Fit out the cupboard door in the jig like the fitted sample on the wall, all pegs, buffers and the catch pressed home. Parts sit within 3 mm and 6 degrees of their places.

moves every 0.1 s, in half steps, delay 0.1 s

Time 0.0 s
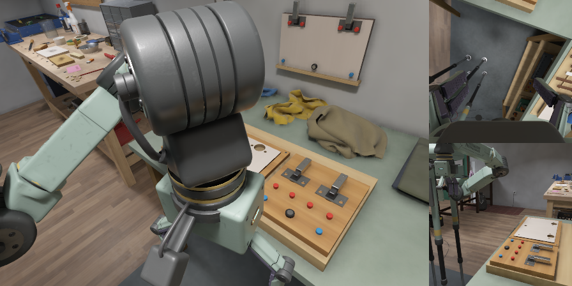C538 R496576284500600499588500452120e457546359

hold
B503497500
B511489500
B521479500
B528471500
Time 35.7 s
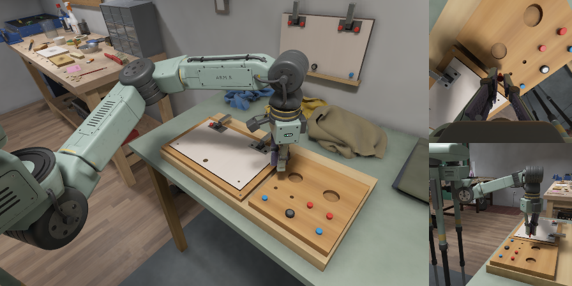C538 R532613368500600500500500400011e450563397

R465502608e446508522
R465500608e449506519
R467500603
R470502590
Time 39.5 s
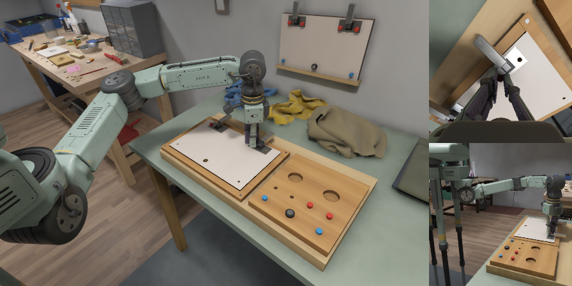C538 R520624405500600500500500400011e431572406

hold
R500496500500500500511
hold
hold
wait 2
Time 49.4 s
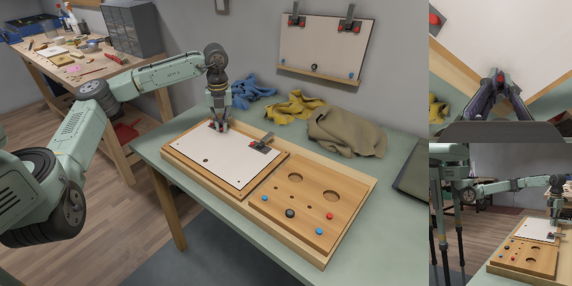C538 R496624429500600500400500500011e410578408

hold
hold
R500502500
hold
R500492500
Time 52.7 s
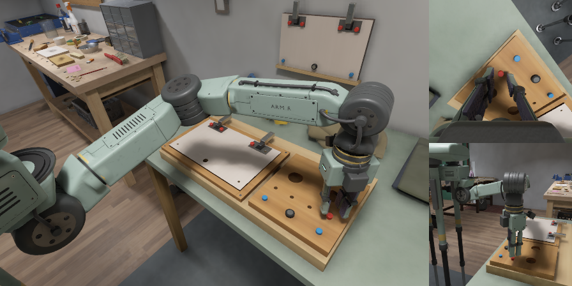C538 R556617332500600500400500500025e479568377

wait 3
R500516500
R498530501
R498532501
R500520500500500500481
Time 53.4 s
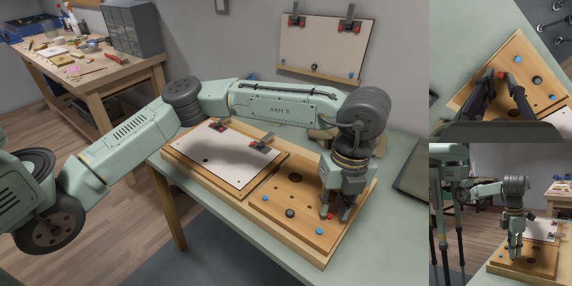C538 R556620332500600500400500500025e478570377

R500512500
hold
R500502500
hold
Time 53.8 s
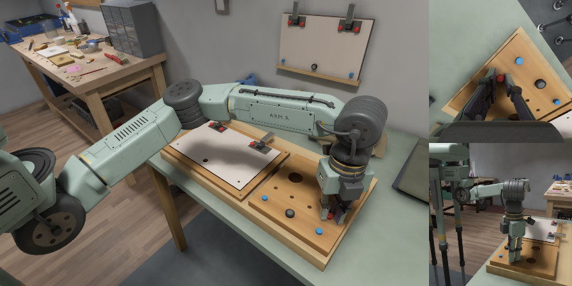C538 R555624333500600500400500500013e478572378

hold
hold
R500490500e497488499
R500478500
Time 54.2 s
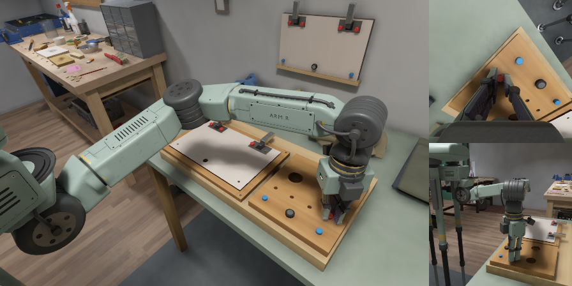C538 R555624332500600500400500500011e478572378

R500464500
R499456503
R492462518
R485474537
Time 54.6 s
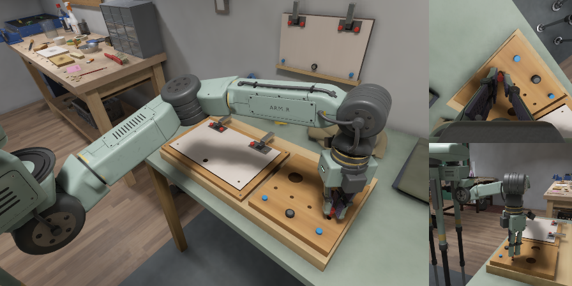C538 R555617333500600500400500500011e478568377

R474486563e463488535
R465492584
R457496605
R453500615e430502555
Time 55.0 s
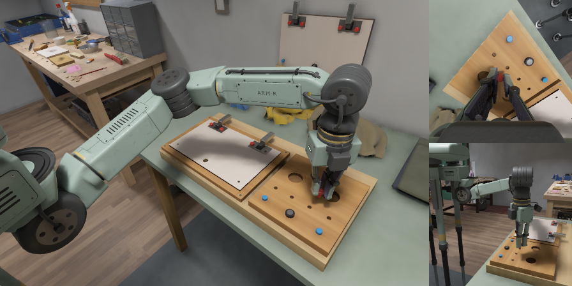C538 R551613345500600500400500500011e471566384

R452500620
R453500621
R451500622e428506541
R450502620e432504535
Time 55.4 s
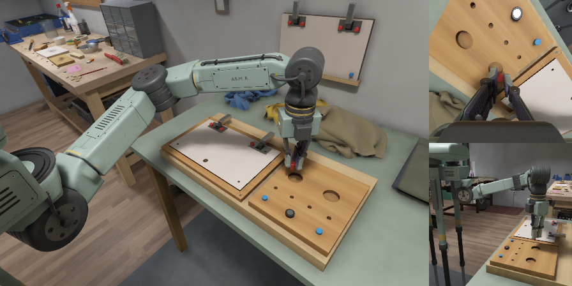C538 R541613369500600500400500500011e456568395

R457504605e446508527
R467508583e460508519
R478512557
R486514534
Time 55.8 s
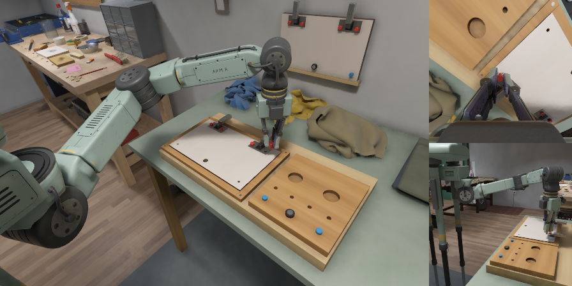C538 R531614391500600500400500500011e443569401

R495512513
R500510504
hold
R500502500
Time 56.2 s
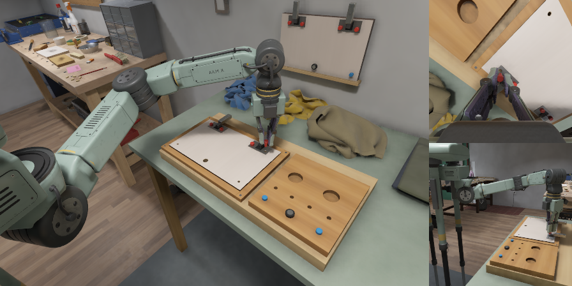C538 R530616396500600500400500500011e441570402

hold
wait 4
R499510498
R499520498
R499524498
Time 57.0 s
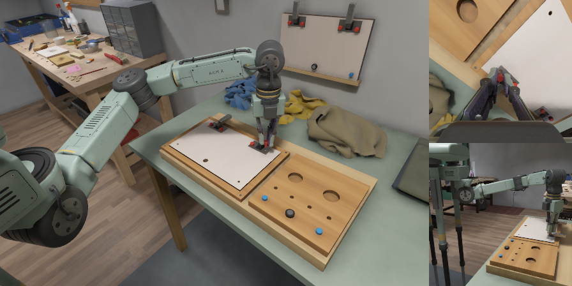C538 R530617396500600500400500500011e441571402

R500520500
R500516500
R500512500
R500508500
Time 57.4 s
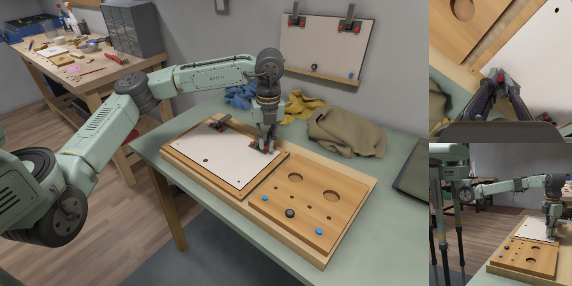C538 R530621396500600500400500500011e441573403

hold
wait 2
R500516500
R500526500e496504502
R500530500e501508502
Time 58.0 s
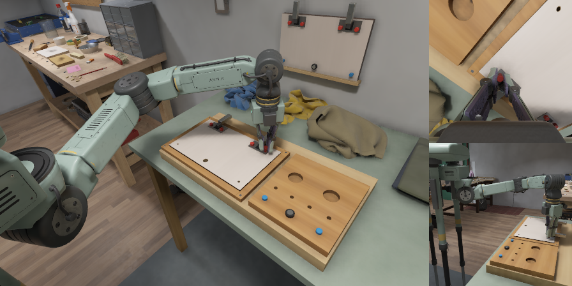C538 R529622396500600500400500500011e441574403

R500530500e499512503
R502532499
hold
R502516499
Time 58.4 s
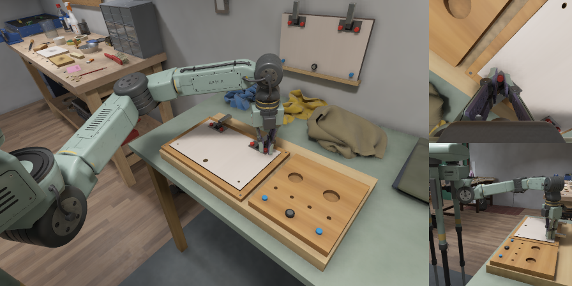C538 R529624396500600501400500500011e440574403

R500506500
R500500500
R502496499
hold
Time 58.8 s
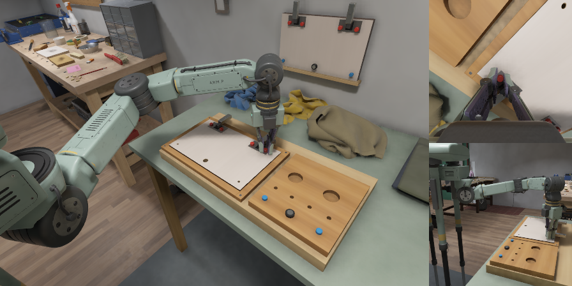C538 R529624396500600500400500500011e440575403

hold
R502496499500500500511
hold
hold
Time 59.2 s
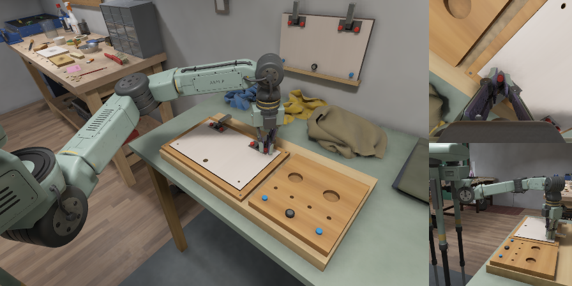C538 R530624396499600500400499500013e441575403

hold
hold
hold
R498490501
R498474501
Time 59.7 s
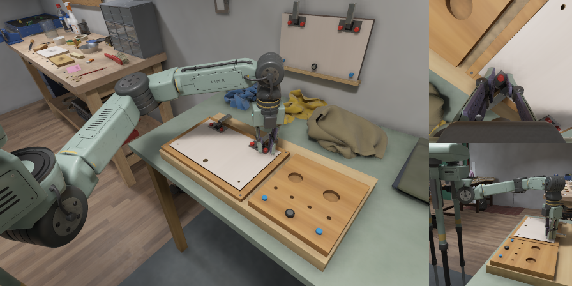C538 R530624396500600500400500500022e441574403

R502460490500500500503
R506456474e511476491
R512460452e514472488
R517474432e524478486
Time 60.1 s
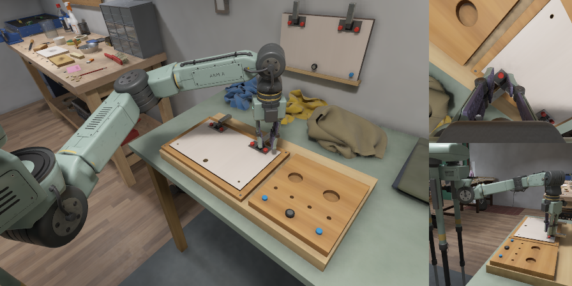C538 R530617393500600500400500500025e442571402

R521486411500500500500e536488483
R526494396e544494480
R527498389e550494475
R529500382e554490469
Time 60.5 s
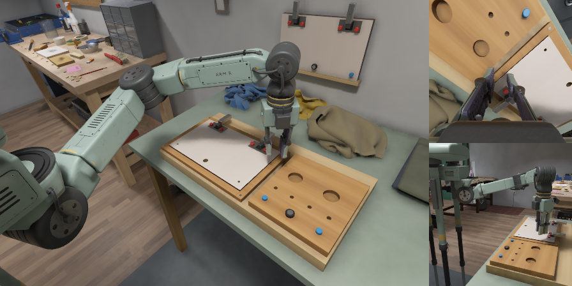C538 R534613376500600500400500500025e449568399

R527502383e555490466
R527500387e556494464
R528500384e560496458
R528500384e562494450
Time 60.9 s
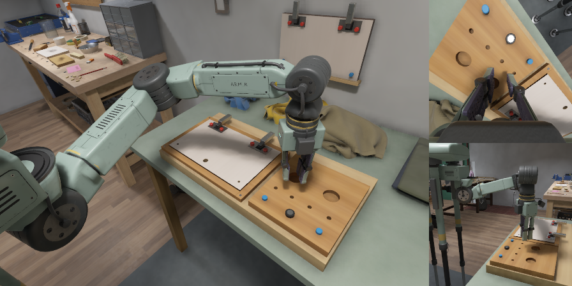C538 R539613355500600500400500500025e461566391

R526502396e555494451
R521506411499500498500
R515512433
R510518457
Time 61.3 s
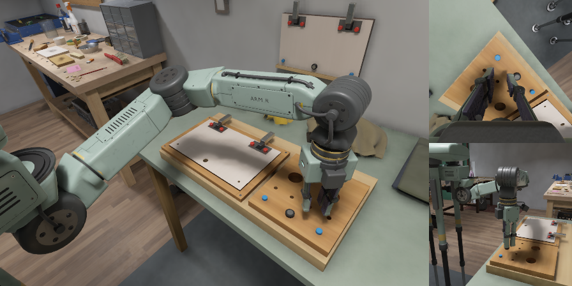C538 R546613330500600500400500500025e473565381

R506518478
R503514492
R499510498
hold
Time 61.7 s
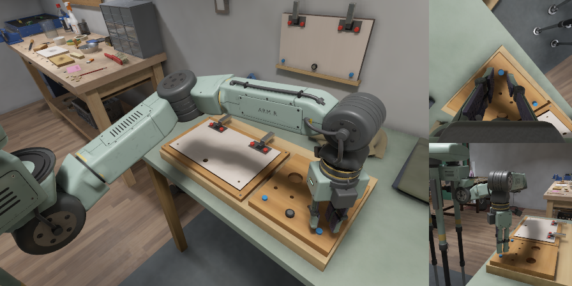C538 R547617323500600500400500500025e476566378

hold
hold
hold
hold
R500518500
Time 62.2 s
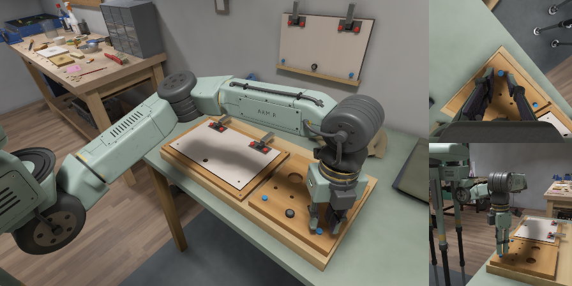C538 R547617323500600500400500500025e476567379

R498534501
R498534501e500510504
R498522501500500500481
R500512500
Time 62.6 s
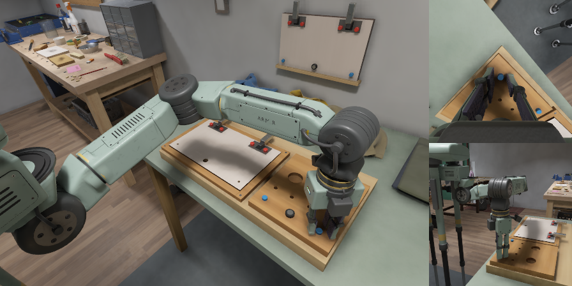C538 R547623324500600500400500500025e476569379

hold
R501502502
hold
hold
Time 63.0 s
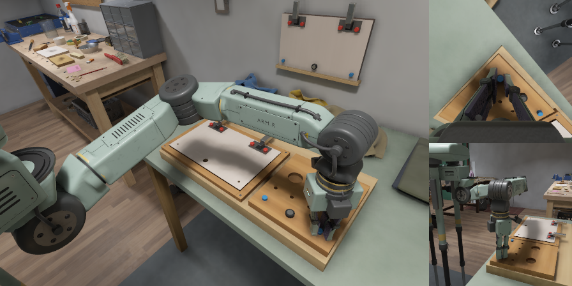C538 R547624324500600500400500500012e476569380

hold
R500492500
R500480500
R500462500
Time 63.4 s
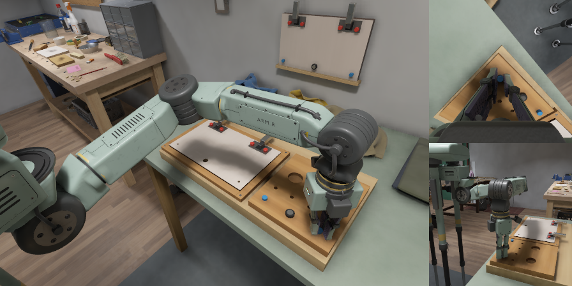C538 R547623324500600500400500500011e476569380

R498454501
R489460511
R478472524e475478517
R461484542
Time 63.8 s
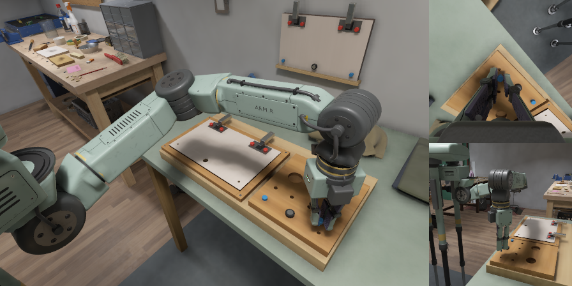C538 R545615325500600500400500500011e475566379

R446488557
R435494568
R425500581e417504561
R422500584e409502557
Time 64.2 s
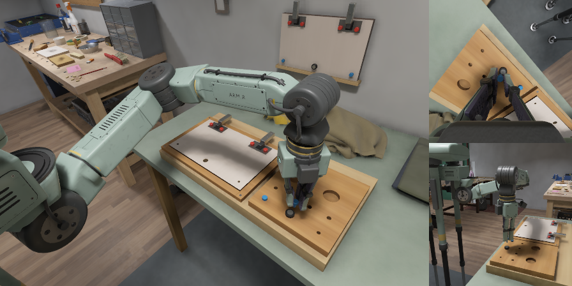C538 R533613338501600500400501500011e464565389

R422500582e406502550
R423500582e406508544
R423502582e404516540
R436504570e419516529
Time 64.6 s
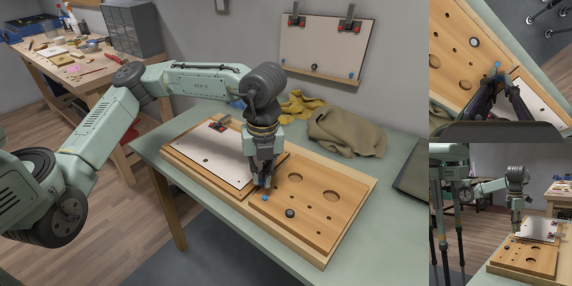C538 R517613355501600500400501500011e443566400

R448508556e432510520
R464512539
R478514524
R489514511
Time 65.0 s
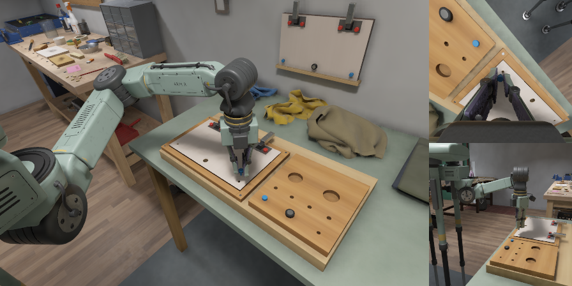C538 R507615366501600500400501500011e428569405

R497510503
hold
hold
hold
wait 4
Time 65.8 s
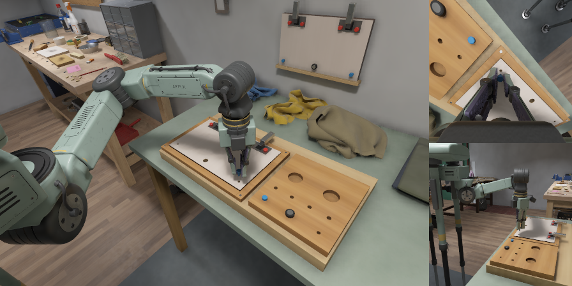C538 R506616367500600500400500500011e427570406

R499516498
R499530498
R499532498
R500522500
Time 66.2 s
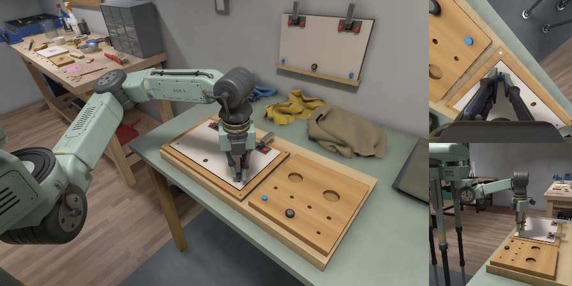C538 R506620366500600500400500500011e427572406

R500516500
R500512500
R500512500
R500504500
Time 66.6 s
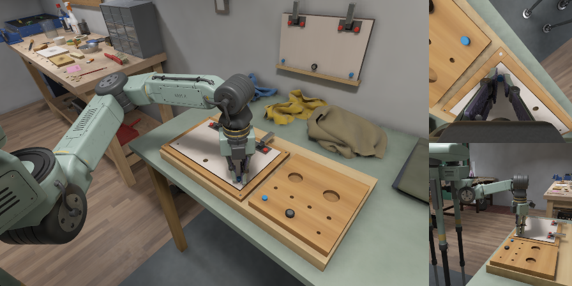C538 R506623366500600500400500500011e426574407

hold
hold
R500508500
R500516500e500502500
R500522500e500504500
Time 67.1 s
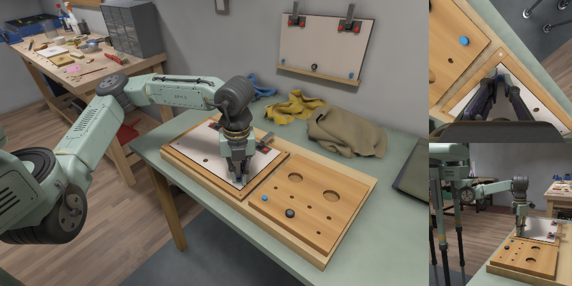C538 R506625366500600500400500500011e426575407

R500526500
R500530500
hold
R502518499
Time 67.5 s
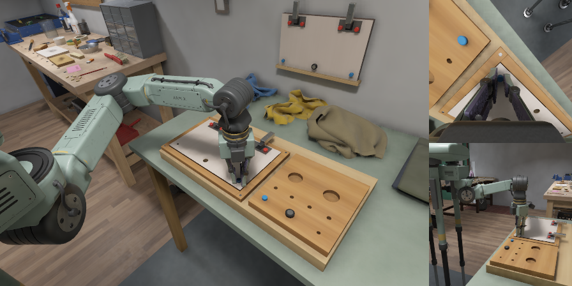C538 R506625366501600501400501500011e426574407

R502506499
R502500499
R502494499
hold
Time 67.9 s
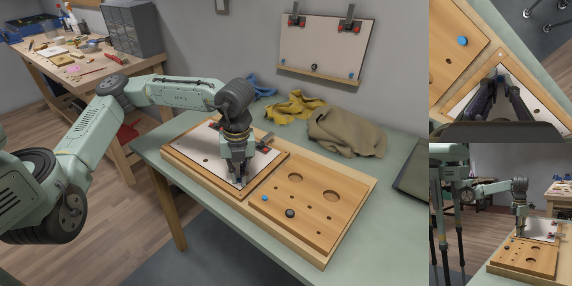C538 R506625366500600500400500500011e426575407

hold
hold
R500496500500500500511
hold
hold
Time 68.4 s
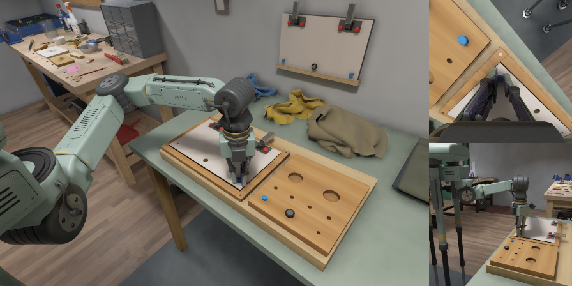C538 R506625366500600500400500500014e426575407

hold
R500500500
hold
R500490500
R500474500
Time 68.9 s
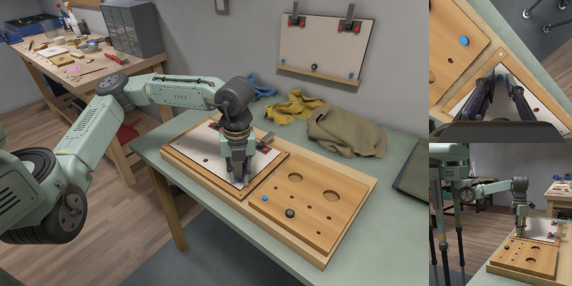C538 R506624366500600500400500500022e426574407

R507460491500500500511e510474494
R519454477e528468488
R538460460e551470483
R554472443e574476476
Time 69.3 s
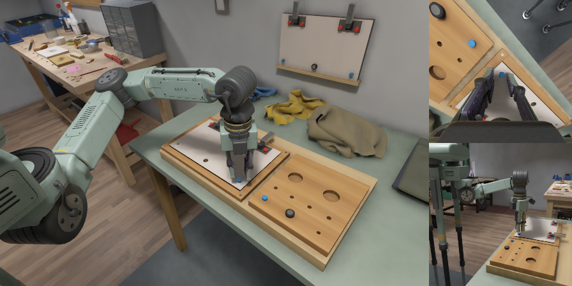C538 R508617364500600500400500499030e429570405

R571484425e596478465
R581494412e607486455
R581502412e603490451
R572508423e587496453
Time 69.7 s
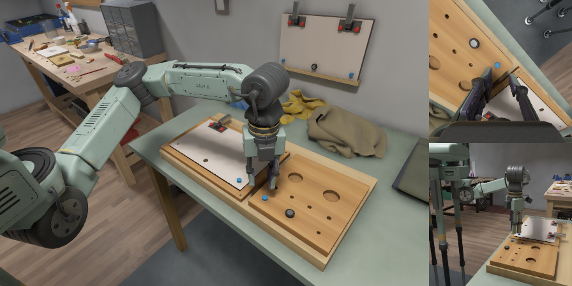C538 R521613350500600500400500500033e447565399

R552514444e563502463
R535518464e538506478
R518518482
R508514492
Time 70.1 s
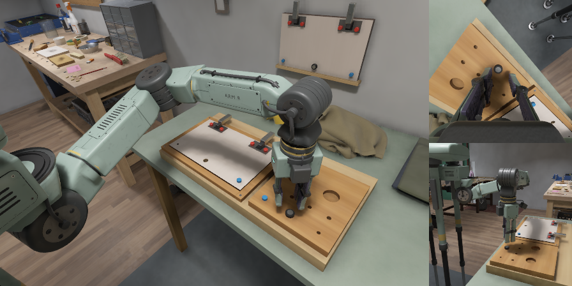C538 R533615337499600500400499500033e462565390

R502510499
hold
hold
hold
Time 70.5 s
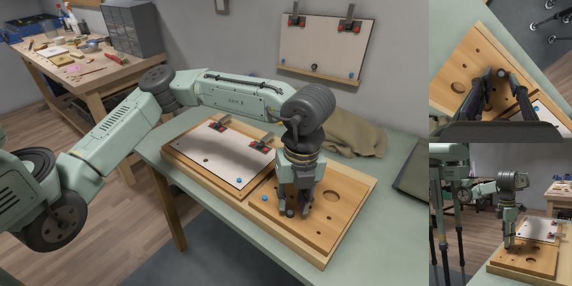C538 R534617336500600500400500500033e463566390

hold
hold
R498518501
R496534502
R496534502
